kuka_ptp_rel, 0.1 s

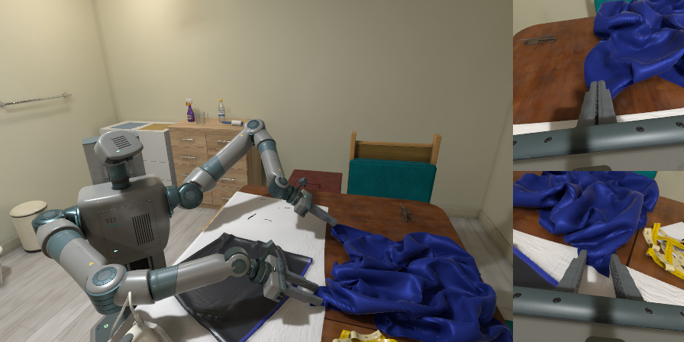R joints 86 -18 -83 61 -118 38 24, 666 451 787, 38 78 -50, 90 -44 0, 44. L joints 27 124 -46 131 37 -56 -75, 429 722 824, 55 64 -53, 76 -65 0, 2. Torso joints 397. Camera 1193 14 1446, -83 41 -36, 46 89 -4

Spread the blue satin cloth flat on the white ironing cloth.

R: PTP_REL {A1 0.19, A2 0.27, A3 0.12, A4 0.52, A5 -0.06, A6 0.26, A7 0.27}
L: PTP_REL {A1 0.09, A2 -1.17, A3 -0.99, A4 -0.12, A5 -1.68, A6 -0.66, A7 1.14}
L: GRIP(0.0)
